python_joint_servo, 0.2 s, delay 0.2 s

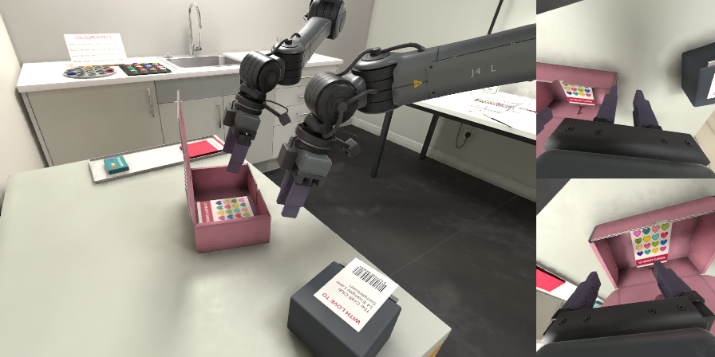R joints -8 21 -52 100 22 -66 32, 312 -83 118, 32 1 -95, -3 100 0, 94. L joints -31 11 -36 108 37 -58 1, 224 121 115, 27 0 -96, -1 100 0, 30. Torso joints 733. Base. Camera 358 558 441, -18 -84 -51, -98 19 4
right.servo_j([-0.136, 0.359, -0.907, 1.747, 0.390, -1.155, 0.562])
right.gripper.move(0.094)
left.servo_j([-0.542, 0.186, -0.626, 1.877, 0.647, -1.004, 0.009])
left.gripper.move(0.030)
torso.move(0.733)
base.move(0.000, 0.000, 0.000)

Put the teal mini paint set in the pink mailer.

right.servo_j([-0.138, 0.360, -0.901, 1.748, 0.384, -1.153, 0.562])
left.servo_j([-0.540, 0.184, -0.629, 1.875, 0.650, -1.004, 0.008])
base.move(0.038, -0.049, -0.168)
